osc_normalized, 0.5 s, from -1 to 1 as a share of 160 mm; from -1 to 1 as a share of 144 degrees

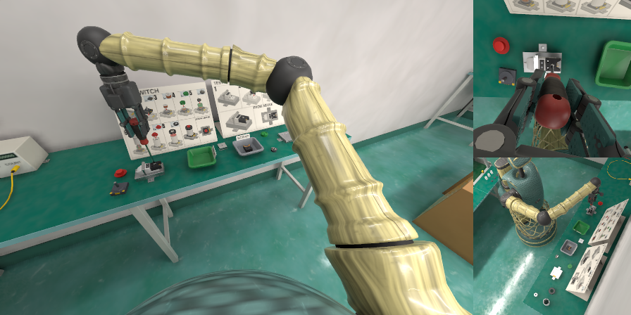R 642 279 213, -2 0 -100, 3 -100 0, 31. Head -6 41. Camera 133 -9 497, 75 -8 -66, -10 -99 0

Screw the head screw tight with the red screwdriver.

[-0.004, 0.004, -0.001, -0.001, -0.003, -0.396, 1.00, 0.000, 0.000]
